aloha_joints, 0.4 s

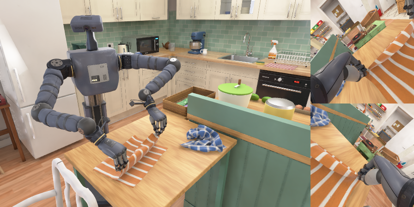R joints 62 27 -59 65 68 -47 -6, 715 -112 92, 12 15 -98, 80 57 18, 0, tips 15 40 125, 21 51 126, 5 50 125, -12 47 122, -28 49 109. L joints 89 41 -112 113 29 -68 102, 572 153 91, 18 -2 -98, -97 -14 -18, 0, tips 14 -40 125, 21 -52 126, 5 -51 127, -12 -47 121, -28 -49 109. Torso joints 747. Base. Camera 1397 -353 679, -79 47 -40, 52 85 -2
[1.554, 0.720, -1.956, 1.965, 0.511, -1.183, 1.777, 0.00, 0.014, -0.040, 0.125, 0.021, -0.052, 0.126, 0.005, -0.051, 0.127, -0.012, -0.047, 0.121, -0.028, -0.049, 0.109, 1.074, 0.463, -1.030, 1.143, 1.182, -0.816, -0.110, 0.00, 0.015, 0.040, 0.125, 0.021, 0.051, 0.126, 0.005, 0.050, 0.125, -0.012, 0.047, 0.122, -0.028, 0.049, 0.109, 0.747, 0.000, 0.000, 0.000]

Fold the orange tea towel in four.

[1.515, 0.713, -1.959, 1.917, 0.477, -1.148, 1.780, 0.00, 0.019, -0.070, 0.111, 0.019, -0.033, 0.118, 0.005, -0.042, 0.122, -0.012, -0.047, 0.121, -0.028, -0.049, 0.109, 1.069, 0.419, -1.035, 1.066, 1.178, -0.790, -0.142, 0.00, 0.019, 0.071, 0.110, 0.019, 0.033, 0.118, 0.005, 0.042, 0.121, -0.012, 0.047, 0.122, -0.028, 0.049, 0.109, 0.747, 0.000, 0.000, 0.000]
